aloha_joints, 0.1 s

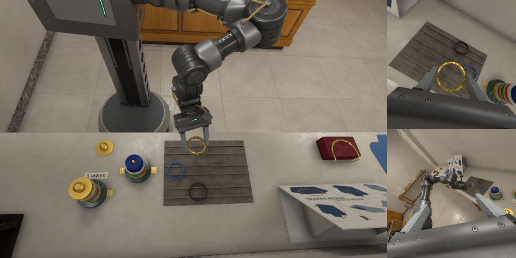R joints 116 20 -47 131 -66 2 -6, 330 64 515, 22 88 -42, 83 -39 -40, 110. L joints 110 59 -118 126 -74 -34 -2, 519 431 120, 53 24 -81, 40 -92 0, 65. Torso joints 735. Base. Camera 790 378 765, -45 6 -89, -5 99 9
[1.914, 1.032, -2.066, 2.195, -1.289, -0.592, -0.041, 0.59, 2.022, 0.344, -0.825, 2.279, -1.151, 0.029, -0.112, 1.00, 0.735, 0.000, 0.000, 0.000]

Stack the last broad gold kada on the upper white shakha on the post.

[1.966, 0.888, -2.094, 2.198, -1.283, -0.541, 0.036, 0.57, 2.019, 0.346, -0.825, 2.282, -1.150, 0.027, -0.112, 1.00, 0.736, 0.000, 0.000, 0.000]
